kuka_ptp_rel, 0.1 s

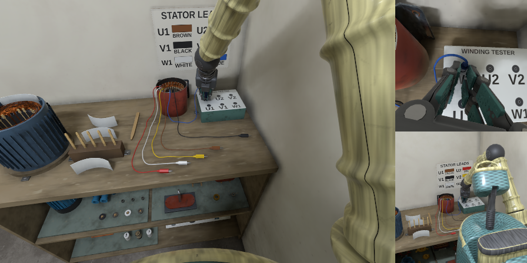R joints 143 -4 8 102 -35 -18 53, 854 -133 99, 46 -8 -88, -23 -97 -3, 14. Torso joints 516. Camera 131 -10 549, 73 -9 -68, -12 -99 0

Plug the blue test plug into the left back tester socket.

PTP_REL {A1 -0.34, A2 -0.20, A3 -0.13, A4 -0.05, A5 0.02, A6 0.31, A7 0.12}
GRIP(0.0)
